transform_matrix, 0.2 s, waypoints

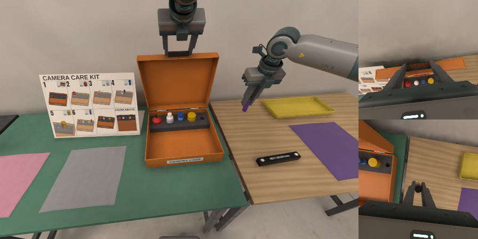R 648 -302 178, 20 2 -98, 10 -99 0, 20. L 714 2 371, 64 6 -77, 10 -99 0, 80. Base. Head 0 44. Camera 137 -2 562, 72 0 -69, 0 -100 0
right matrix: 0.974 0.101 0.201 0.648 0.099 -0.995 0.018 -0.302 0.202 0.002 -0.979 0.178; gripper: 0.020
left matrix: 0.762 0.101 0.639 0.714 0.077 -0.995 0.065 0.002 0.642 0.000 -0.766 0.371; gripper: 0.080
base: 0.000 0.000 0.000
head: -0.001 0.760

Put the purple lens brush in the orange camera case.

right matrix: 0.974 0.105 0.200 0.648 0.103 -0.994 0.020 -0.302 0.201 0.001 -0.980 0.179; gripper: 0.014
left matrix: 0.746 0.101 0.658 0.792 0.077 -0.995 0.065 0.010 0.661 0.002 -0.750 0.367; gripper: 0.077
base: 0.001 0.000 0.000
head: -0.003 0.758
